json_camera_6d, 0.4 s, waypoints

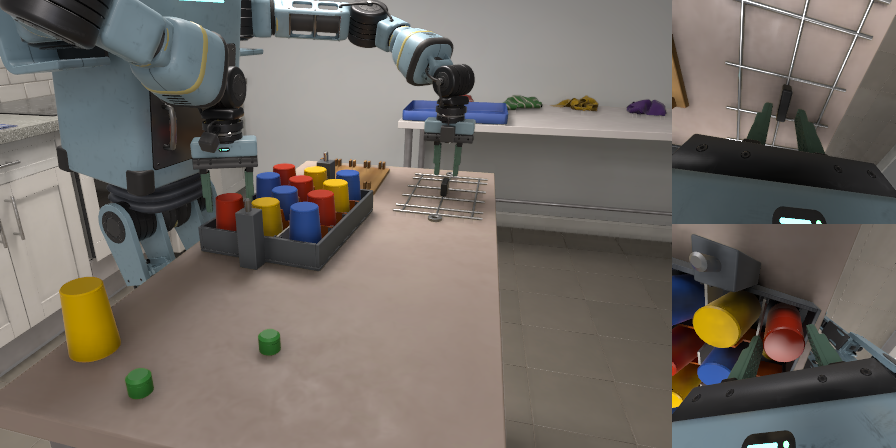R -196 -37 904, 0 93 37, -99 6 -15, 61. L 266 -130 1183, 1 92 38, 95 11 -30, 33. Base. Camera 386, -1 -93 -37
{"right": {"position": [-0.196, -0.037, 0.904], "rotation": [0.161, 0.364, -0.917, -0.987, 0.061, -0.149], "gripper": 0.061}, "left": {"position": [0.266, -0.130, 1.183], "rotation": [0.316, -0.365, 0.876, 0.949, 0.112, -0.295], "gripper": 0.033}, "base": [0.000, 0.000, 0.000]}

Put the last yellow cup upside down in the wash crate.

{"right": {"position": [-0.198, -0.069, 0.884], "rotation": [0.162, 0.364, -0.917, -0.987, 0.063, -0.149], "gripper": 0.060}, "left": {"position": [0.266, -0.130, 1.183], "rotation": [0.316, -0.365, 0.876, 0.949, 0.113, -0.295], "gripper": 0.033}, "base": [0.000, 0.000, 0.000]}
